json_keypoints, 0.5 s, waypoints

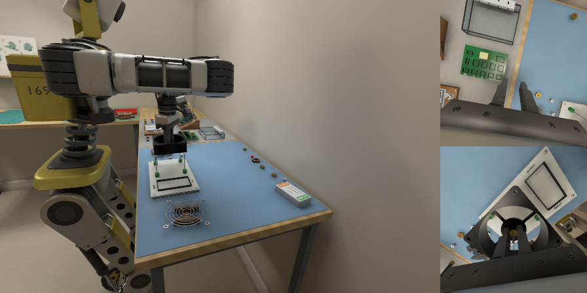R 252 28 122, 0 1 -100, -49 -87 -1, 15. L 375 350 153, 29 0 -96, 2 -100 0, 26. Base. Camera 190 -723 399, 32 88 -36, 94 -33 5
{"right": {"points": [252.3, 27.3, 242.0, 261.0, 43.2, 122.1, 244.0, 12.7, 121.9]}, "left": {"points": [339.7, 349.8, 267.7, 375.1, 327.3, 152.9, 374.3, 372.9, 152.8]}, "base": [0.0, 0.0, 0.000]}

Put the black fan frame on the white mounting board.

{"right": {"points": [249.3, 26.7, 231.1, 254.4, 36.1, 111.1, 244.7, 18.6, 111.0]}, "left": {"points": [339.6, 349.6, 267.7, 375.0, 327.1, 153.0, 374.2, 372.7, 152.9]}}
